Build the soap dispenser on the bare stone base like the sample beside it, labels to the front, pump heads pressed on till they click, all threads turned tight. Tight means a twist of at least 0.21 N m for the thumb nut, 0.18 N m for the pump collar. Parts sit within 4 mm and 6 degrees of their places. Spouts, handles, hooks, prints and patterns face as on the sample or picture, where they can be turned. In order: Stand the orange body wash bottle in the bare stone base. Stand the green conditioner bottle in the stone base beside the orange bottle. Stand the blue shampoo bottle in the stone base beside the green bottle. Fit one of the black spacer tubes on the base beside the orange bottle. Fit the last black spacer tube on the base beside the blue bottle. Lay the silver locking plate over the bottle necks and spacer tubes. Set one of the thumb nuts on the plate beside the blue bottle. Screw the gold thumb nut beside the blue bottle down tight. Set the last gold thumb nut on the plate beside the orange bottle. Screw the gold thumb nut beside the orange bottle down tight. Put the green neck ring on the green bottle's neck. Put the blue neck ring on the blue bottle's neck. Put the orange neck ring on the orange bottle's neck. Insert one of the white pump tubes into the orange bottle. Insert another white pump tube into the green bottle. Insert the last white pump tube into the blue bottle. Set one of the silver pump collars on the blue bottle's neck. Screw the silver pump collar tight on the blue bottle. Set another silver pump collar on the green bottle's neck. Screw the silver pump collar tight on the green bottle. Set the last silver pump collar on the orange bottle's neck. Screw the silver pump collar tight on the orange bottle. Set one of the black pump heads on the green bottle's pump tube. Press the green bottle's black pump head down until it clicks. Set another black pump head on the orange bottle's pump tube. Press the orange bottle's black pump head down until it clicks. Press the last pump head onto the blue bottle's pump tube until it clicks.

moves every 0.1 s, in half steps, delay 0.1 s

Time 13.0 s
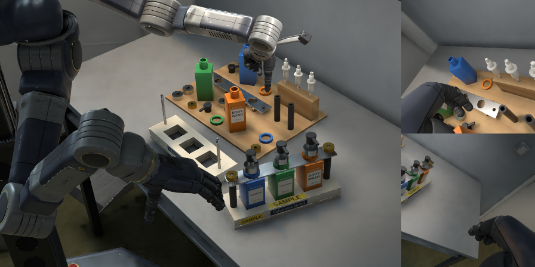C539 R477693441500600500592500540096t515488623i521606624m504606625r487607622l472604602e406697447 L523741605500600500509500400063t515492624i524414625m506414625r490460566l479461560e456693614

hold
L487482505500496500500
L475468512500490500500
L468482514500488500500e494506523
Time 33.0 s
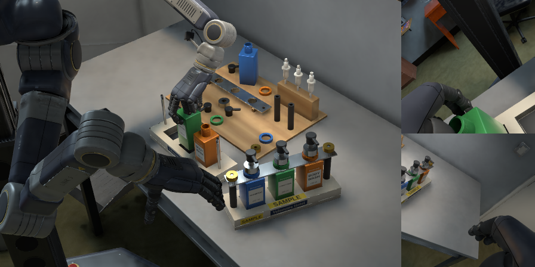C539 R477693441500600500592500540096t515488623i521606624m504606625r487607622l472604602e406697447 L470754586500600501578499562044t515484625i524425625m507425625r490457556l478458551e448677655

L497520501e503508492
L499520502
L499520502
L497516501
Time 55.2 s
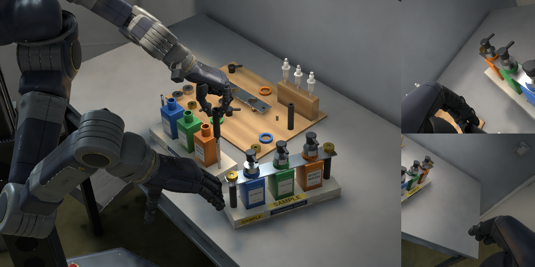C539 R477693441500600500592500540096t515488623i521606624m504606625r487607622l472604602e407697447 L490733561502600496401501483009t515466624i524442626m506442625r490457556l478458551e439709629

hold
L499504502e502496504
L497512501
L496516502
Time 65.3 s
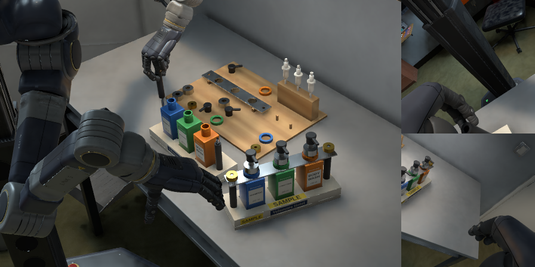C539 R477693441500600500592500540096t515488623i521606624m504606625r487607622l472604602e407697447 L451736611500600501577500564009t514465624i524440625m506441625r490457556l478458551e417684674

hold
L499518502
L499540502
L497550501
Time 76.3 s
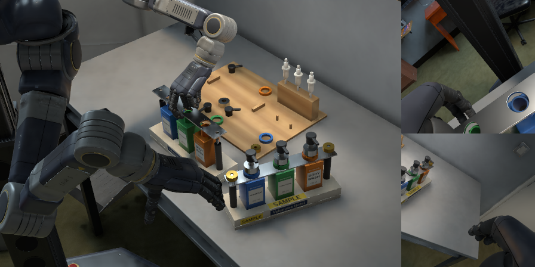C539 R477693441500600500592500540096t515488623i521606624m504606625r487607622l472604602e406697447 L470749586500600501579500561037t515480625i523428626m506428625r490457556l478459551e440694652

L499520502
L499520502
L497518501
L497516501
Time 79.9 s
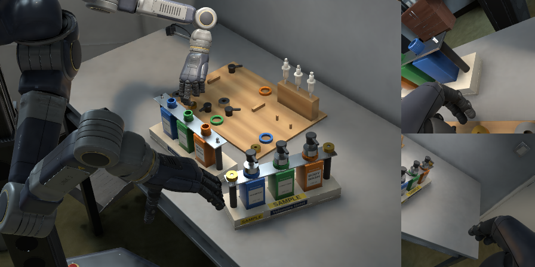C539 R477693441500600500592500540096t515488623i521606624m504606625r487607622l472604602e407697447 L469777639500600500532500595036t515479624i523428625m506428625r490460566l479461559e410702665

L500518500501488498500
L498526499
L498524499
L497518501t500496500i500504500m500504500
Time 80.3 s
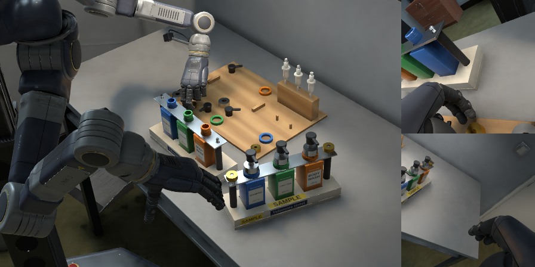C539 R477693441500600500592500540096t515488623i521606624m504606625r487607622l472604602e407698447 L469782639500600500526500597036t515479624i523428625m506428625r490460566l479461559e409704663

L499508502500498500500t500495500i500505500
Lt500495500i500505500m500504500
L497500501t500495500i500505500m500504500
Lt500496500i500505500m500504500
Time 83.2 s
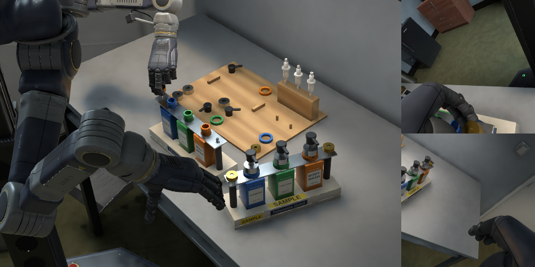C539 R478693441500600500592500540096t515488623i521606624m504606625r487607622l472604602e407697447 L451748611500600500517500599019t516472624i524437626m507437625r489458556l478458550e389704665

L499514502
L499518502
L497518501
L497516501
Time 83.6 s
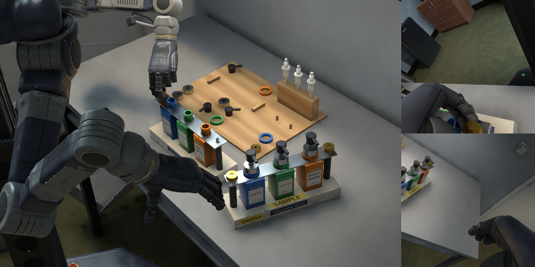C539 R477693441500600500592500540096t515488623i521606624m504606625r487607622l472604602e407697447 L451751611500600500517500598019t516472624i524437626m507437625r489458556l478458550e389705665

L497510501
hold
hold
L499500502500540500500
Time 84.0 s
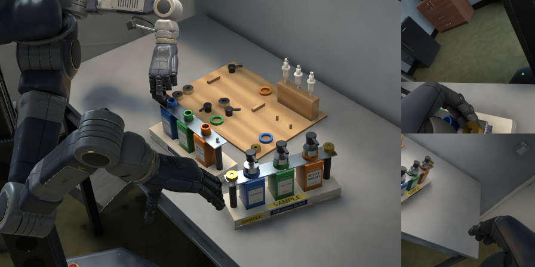C539 R477693441500600500592500540096t515488623i521606624m504606625r487607622l472604602e407697447 L451753611500600500517500599019t516472624i524437626m507437625r489458556l478458550e389705665

L496502502500582500500
L499502502500596500500t502481494i498511496r500499500
L499500502500596500500e610462506
L498500503500598500500e608456499
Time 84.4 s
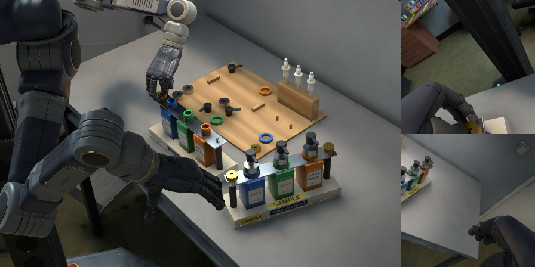C539 R478693441500600500592500540096t515488623i521606624m504606625r487607622l472604602e407697447 L451753611500600500568500573019t516471624i524437626m506437625r490457556l478458550e411698668

L496500502500598500500t501486496i498509498m499506498e608442495
L498500503501596498500t501495499i500503499m500502499e609424490
L498500503500590500500t500501500i500499500m500499500e591436481
L498500503500554500500t500502500i500498500m501498500
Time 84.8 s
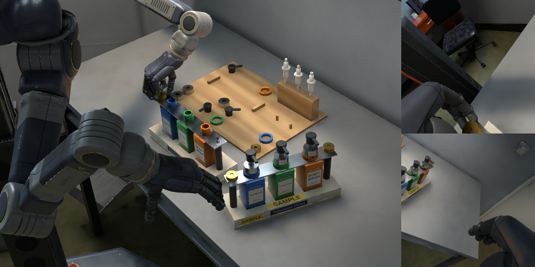C539 R477693441500600500592500540096t515488623i521606624m504606625r487607622l472604602e407697447 L451753611500600500599500516020t516472624i524436626m506437625r490457556l478458550e429688666

L498500503500510500500t500503500i500497500m500497500
L496500502500462500500t500504500i500496500m500496500
L496500502498424499500i500495500m500495500r500502503l500502504e442522528
L499500502498408499500r500501503l500501503
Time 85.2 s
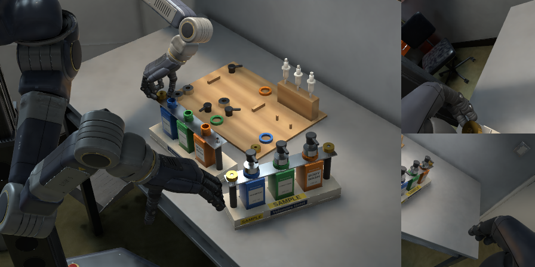C539 R477693441500600500592500540096t515488623i521606624m504606625r487607622l472604602e406697447 L451753611500600500600500505027t516475624i524433626m506433625r490457556l478458550e432685666

L497498501500404500500t499501500r500502506l501502505
L497498501500406500500r500501503l501501503
L497500501500406500500t499495500i500505500m500504500r500501506l501501506
L497500501500406500500i500506500
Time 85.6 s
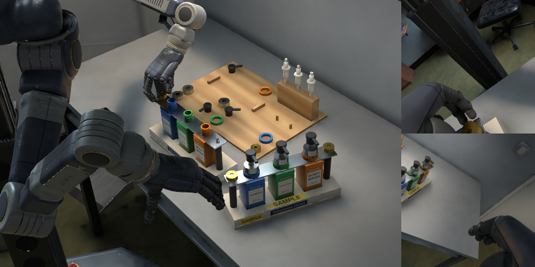C539 R477693441500600500592500540096t515488623i521606624m504606625r487607622l472604602e407697447 L451753612500600500572500569033t515477624i524429626m506429625r490459562l478461556e413692672

L497498501500412500500t500495500i500506500m500504500
L499498502500448500500t500495500i500506500m500504500
L498500499500492500500t501500500i499502500m500504501
L500500500500538500500t501497499i499503499m500501500
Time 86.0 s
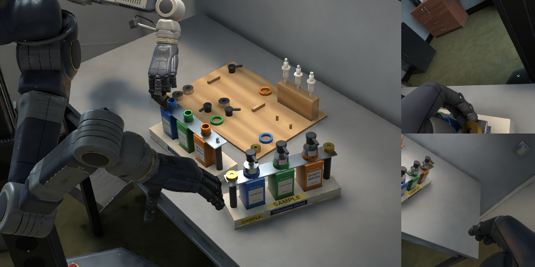C539 R477693441500600500592500540096t515488623i521606624m504606625r487607622l472604602e407697447 L451753612500600500521500598023t514472625i524435626m506434625r490460566l479461560e393698671

L499500502500574500500t501489497i499506498m500503498r500500498l500500498
L499502502500592500500t501482495i499509497m500506497r500500497e607470501
L500500500500596500500t500487497i499507498m500505498l501500497
L497500501500594500500r500500497l501499497
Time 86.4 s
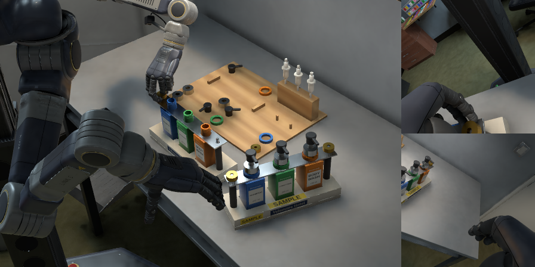C539 R478693441500600500592500540096t515488623i521606624m504606625r487607622l472604602e407697447 L451753612500600500563500578020t516471624i524436626m506435625r490460564l478461558e408694672

L497500501498594499500t500491497i499506498m500504498l501500498e590470475
L497500501500594500500t500497499i500502499m500501499r500500501l500500501e590462472
L497500501500588500500t500501500i500499500m500499500e587448473
L497498501500554500500t500501500i500497500m500497500
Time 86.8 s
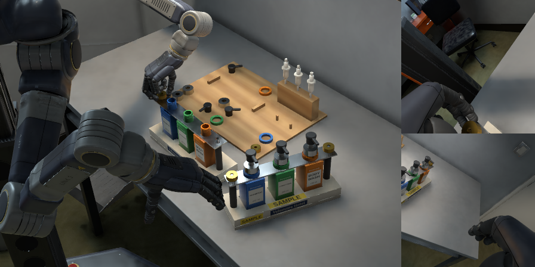C539 R477693441500600500592500540096t515488623i521606624m504606625r487607622l472604602e406698447 L451753612500600500600500508021t516472624i524436625m506435625r490460563l479461557e434684665

L497498501500510500500t500503500i500496500m500496500l500500501
L496500502500460500500t500504500i500496500m500496500e473506518
L496500502500424500500m500498500
L498500503498408499500t499502500i500497500r500500501l500500501
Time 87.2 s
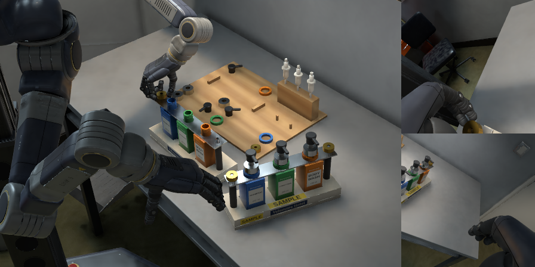C539 R478694441500600500592500540096t515488623i521606624m504606625r487607622l472604602e406698447 L451753611500600500600500505028t516475624i524432625m506431625r490460564l478461558e433683666

L499500502498406499500r500500502
L497500501500406500500m500499501
L497498501500406500500t499496500i499505500m500503501l501500501
L497498501501406498500t500495500m500504500r500500501
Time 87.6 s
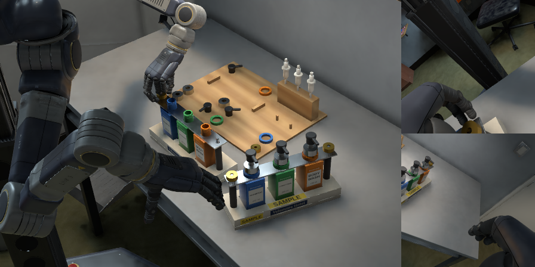C539 R477693441500600500592500540096t515488623i521606624m504606625r487607622l472604602e407697447 L451753612500600500566500575032t515476624i524429625m506429625r490460565l478461559e408691673

L497500501500412500500t500495500i500505500m500506500
L498500499500446500500t500496500i500505500m500505500
L498498499500490500500t500500499i500501500m500501500
L499500502500540500500t501493498i499503499m500503498r500500499l500500499
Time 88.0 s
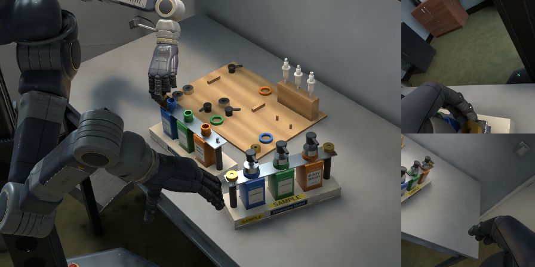C539 R477693441500600500592500540096t515488623i521606624m504606625r487607622l472604602e407697447 L451753611500600500521500598023t515473625i524435626m507434626r490460566l479461560e394695673

L499500502500576500500t502485496i499505498m499506497r500500497l500500497e591474505
L500500500500592500500t502481494i499508497m499508496
L500500500500594500500t501482495r500500497l501500497
L497498501500594500500t499483495i499509497m500508497r500500497e600472479
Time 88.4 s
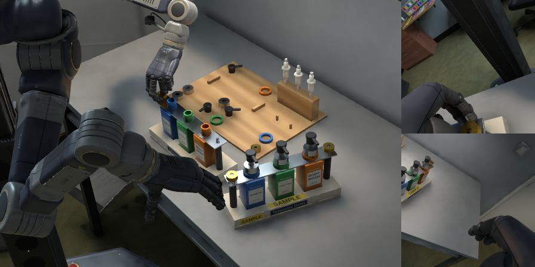C539 R478693442500600500592500540096t515488623i521606624m504606625r487607622l472604602e407697447 L451753612500600500570500571020t517470624i524435625m506435624r490460563l479461557e415690672

L496498499500594500500t499488496i499507498m500506498r500500498
L496498499500596500500t500496499i500502500m500502500r500500501l500500501
L497498501500588500500t501500500i500499500m500499500e573472468
L497498501500554500500t500501500i500497500m500498500
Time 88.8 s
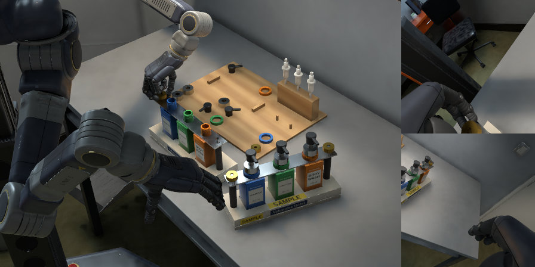C539 R478693441500600500592500540096t515488623i521606624m504606625r487607622l472604602e406697447 L451753612500600500599500516020t517471624i524436625m505435625r490460562l479461556e429686667

L497498501500518500500t499502500i500496500m500496500
Lt499502500
hold
L498500503500492500500
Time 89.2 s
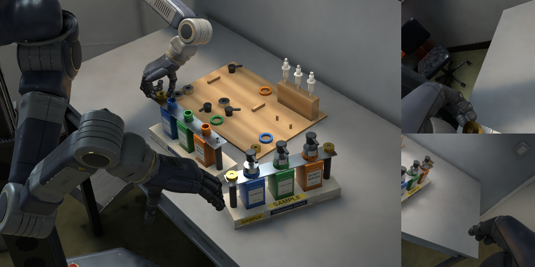C539 R477693441500600500592500540096t515488623i521606624m504606625r487607622l472604602e407698447 L451753611500600500600500491027t517474624i524431625m505431625r490460563l479461557e435683664

L497500501500460500500
L497500501500424500500t500501500i500499500r500500501l500500501
L496500502500408500500t499502500m500499500r500500502l500500502e423524534
L496500502498404499500
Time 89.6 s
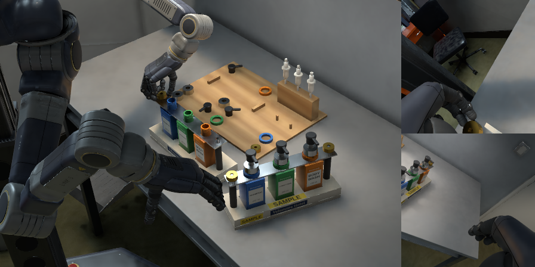C539 R478694441500600500592500540096t515488623i521606624m504606625r487607622l472604602e407698447 L451753611500600500598500521028t517474624i524431625m505431625r490460563l479461557e428686667

L496500502500406500500t499502500i500499500m501499500r500500502
L499498502500406500500t499497500i500504500m501504500l500500501e401524516
L500498500501406498500t499496500
L497500501500412500500i500504500m500504500
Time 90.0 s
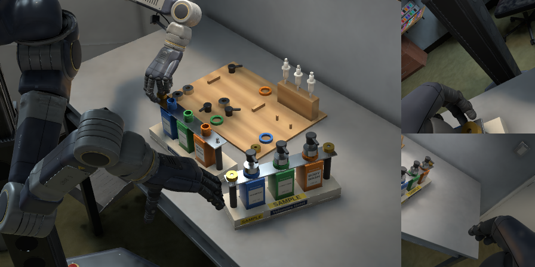C539 R477693441500600500592500540096t515488623i521606624m504606625r487607622l472604602e407697447 L451753612500600500558500581029t516476624i524431625m506431625r490460566l478461559e408692673

L497500501500448500500t499497500i500504500m500505500
L497498501500492500500t500501500i500505500m499500500
L499500502500538500500i499500500m500501500e549484507
L499500502500574500500t501492498i499502499m500503498r500500499
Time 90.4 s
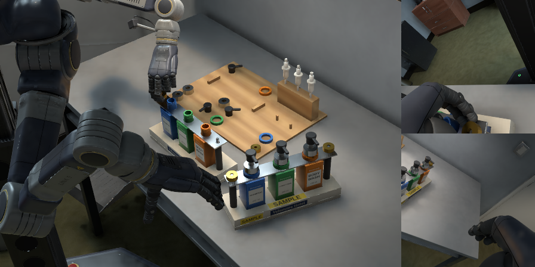C539 R477693441500600500592500540096t515488623i521606624m504606625r487607622l472604602e407697447 L451753611500600500523500597023t515473624i524436626m506434626r490460566l478461559e394695672

L500500500500592500500t501487497i499505498m500507498r500500497l501500497
L500500500500596500500t501489498i499505499m500506498e607472486
L497500501500594500500t500489497i499506498m500506498r500500497
L497500501500594500500t499492498i499505499m500504498
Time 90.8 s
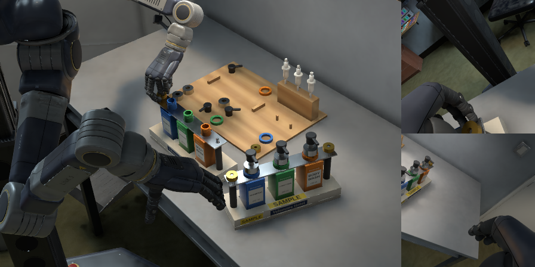C539 R478693442500600500592500540096t515488623i521606624m504606625r487607622l472604602e407697447 L451753612500600500576500565020t516471624i524436625m506435625r490460563l479461557e415690672

L497500501500594500500t500497499i500502499m500502499r500500501e585472469
L497500501500588500500t500501500i500499500m500499500l500500501
L497498501500554500500t500502500i500497500m500497500
L497498501500510500500t500503500i500496500m500496500
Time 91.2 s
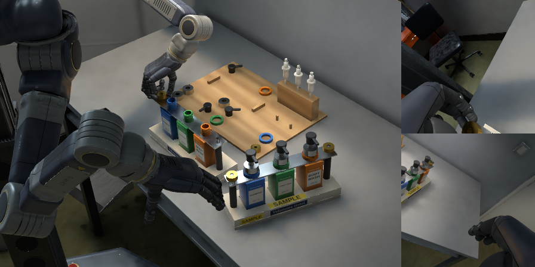C539 R477693441500600500592500540096t515488623i521606624m504606625r487607622l472604602e406698447 L451753611500600500600500500022t517473624i524435625m506435625r490460563l479461557e433684665

L496500502500460500500
L496500502498424499500t499502500i500497500m500497500e441518529
L498500503498408499500r500500501l500500501
L499500502500406500500t499501500i500498500r500500502l500500502
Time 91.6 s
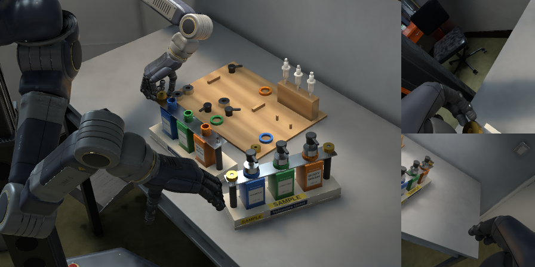C539 R477693441500600500592500540096t515488623i521606624m504606625r487607622l472604602e407697447 L451753611500600500598500522029t516475624i524431625m506431625r490460564l479461557e428686668

L497500501500406500500t499501500e408526524
L497498501500406500500t499496500i500503500m500503500
R497498501 L497498501500406500500m500504500r500500501
L497500501500412500500i500504500m500504500e398522500
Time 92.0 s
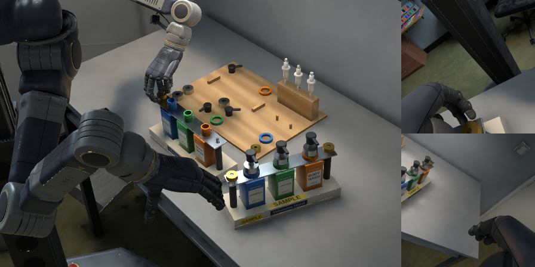C539 R477693441500600500592500540096t515488623i521606624m504606625r487607622l472604602e407697447 L451753612500600500551500586028t515474624i524431625m506431625r490460566l479461559e401694673

L497500501498446499500t500496500i500504500m500504500
L498500499498490499500t500501500i500504500m500504500
L500500500500540500500i500504500m500499500
L499500502502576501500t501495499i500501500m500501500
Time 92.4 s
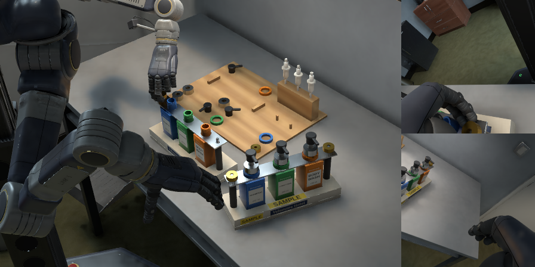C539 R477693441500600500592500540096t515488623i521606624m504606625r487607622l472604602e407697447 L451753611500600500522500598023t514473624i524435625m506435625r490460566l479461559e394695673

L499500502500592500500t501487497i499503499m500505498r500500498l500500498e607472496
L499500502500594500500t501486497i499504499m500506498r500500497l501500497
L497498501500594500500t500490498i499505498
L497498501500594500500t500493498i499504498m500504498e594472473
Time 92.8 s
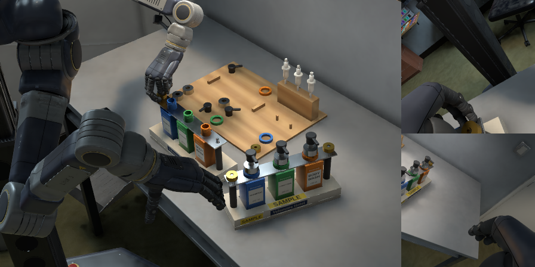C539 R478693442500600500592500540096t515488623i521606624m504606625r487607622l472604602e407697447 L451753612500600500576500565021t516471624i524435625m506434625r490460564l479461558e415690672

L497500501500594500500t500497500i500501500m500501500r500500501l500500501
L497498501500588500500t500500499i500499500m500499500
L497498501500554500500t500502499i500497500m500497500
L497500501500510500500t499503500i500496500m500496500l500500501e511492495
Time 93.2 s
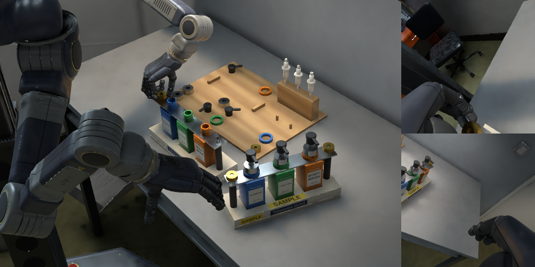C539 R477693441500600500592500540096t515488623i521606624m504606625r487607622l472604602e407698447 L451753612500600500600500495023t516473624i524434625m506434625r490460564l479461558e434684664

L497500501500462500500t499503500i500496500m500496500e475504515
L496500502498424499500
L496500502498408499500i500498500r500500501
L499500502500406500500t500501500l500500501e415524531
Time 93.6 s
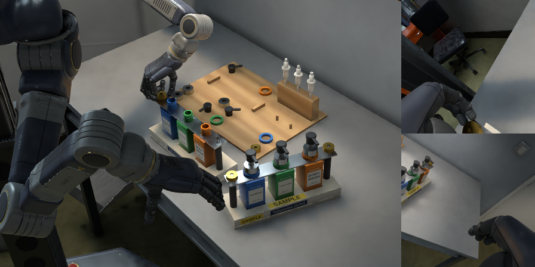C539 R477693441500600500592500540096t515488623i521606624m504606625r487607622l472604602e406697447 L451753611500600500598500522030t516476624i523430625m506430625r490460564l479461558e428686668

L499500502500406500500
L497500501500406500500t499497500i500503500m500504500r500500501
L497498501500406500500i500504500m500505500e392526508
L497498501500412500500t500496500i500504500m500505500
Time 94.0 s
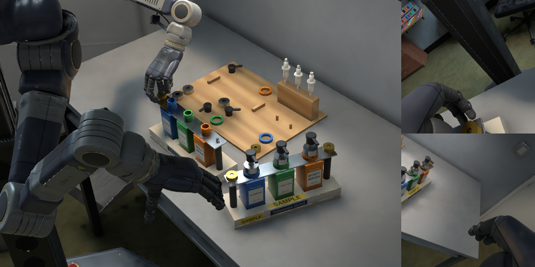C539 R477693441500600500592500540096t515488623i521606624m504606625r487607622l472604602e407697447 L451753612500600500559500581030t515476624i523430625m506430625r490460566l479461559e407692673

L497498501500446500500t500497500i500504500m500505500
L500500500500482500500t500497500i500504500m500502500
L500500500t500502500i500504500m500500499
Lt500499500i500500499m500502499
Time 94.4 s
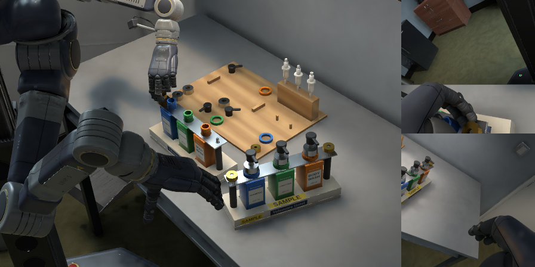C539 R477693441500600500592500540096t515488623i521606624m504606625r487607622l472604602e407697447 L451753611500600500520500598023t515473624i524435625m506435626r490460566l479461559e393695672

L499500502501508498500t501492498i499503499m500505498r500499499l500500499
L498500503501540498500t501486497i499506499m500508498r500500497l501500497
L499500502500576500500i499506499e591476505
L499500502500592500500i499507498r500500497l501499497
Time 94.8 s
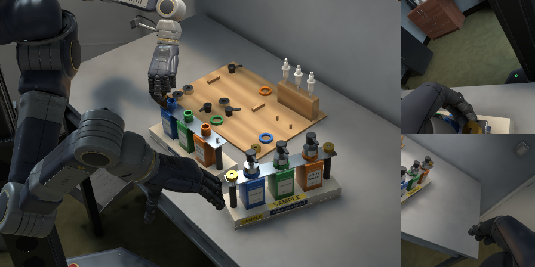C539 R477693441500600500592500540096t515488623i521606624m504606625r487607622l472604602e407697447 L451753612500600500533499595021t515471624i524435625m506436625r490460565l479461558e397695673

L497500501500594500500r500500497
L497500501500594500500t500488497m500507497l500500498e601470480
L497500501500596500500t500490498i499505499m500506498l500500498
L497500501500596500500t500497499i500502499m500502499r500500501l501500500
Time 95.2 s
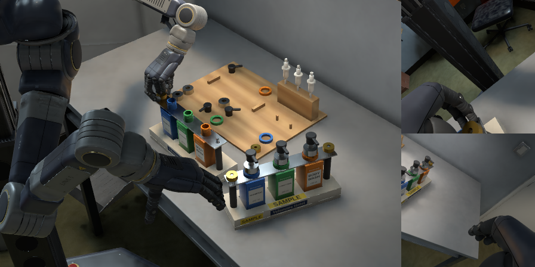C539 R478693441500600500592500540096t515488623i521606624m504606625r487607622l472604602e407697447 L451753611500600500587500550020t516471624i524436625m506436625r491460561l479460555e420688671

L499500502500586500500t500501500i500499500m500499500l500500501e572474467
L499500502500552500500t500502500i500498500m500497500
L498500503500510500500t500503500i500497500m500496500l500500501
L496500502500462500500t500504500i500496500m500496500
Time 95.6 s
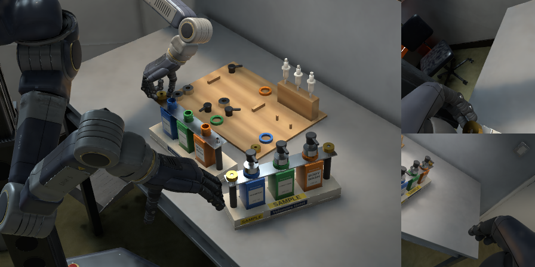C539 R477693441500600500592500540096t515488623i521606624m504606625r487607622l472604602e407697447 L451753611500600500600500493024t516473624i524434625m506434625r491460562l479460555e435683665

L496500502500424500500t500502500
L496500502500408500500t500501500i500497500m500497500r500500502l500500502e424524532
L497500501498404499500t499501500
L497498501500406500500m500499500r500500502l500501502
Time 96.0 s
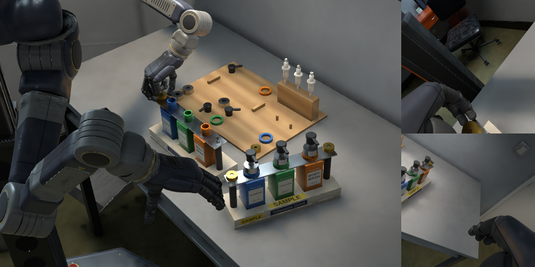C539 R477693442500600500592500540096t515488623i521606624m504606625r487607622l472604602e406697447 L451753612500600500588500547031t516476624i524430625m506430625r491460563l479460557e419689671

L498498499500406500500t499496500i500504500m500504500r499500502l500501503e400526518
L500500500500406500500t500495500m500505500
L499500502500412500500t500495500i500505500m500505500l500500501
L497498501500448500500t500496500i500505500m500505500
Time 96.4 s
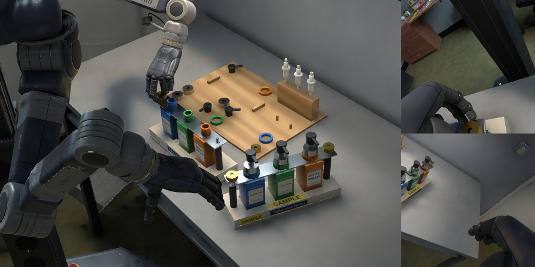C539 R477693441500600500592500540096t515488623i521606624m504606625r487607622l472604602e407698447 L451753611500600500543500590026t515474624i524432625m506432625r490460565l479461559e402693673

L497498501500492500500t500501500i500505500m500501500
L497500501500538500500t501495499i500501500m500502499e547484506
L499500502501574498500t502488497i499503499m500505498r500499498l500499498
L500500500500592500500t502481494i499506497m500508496r500500497l501500497
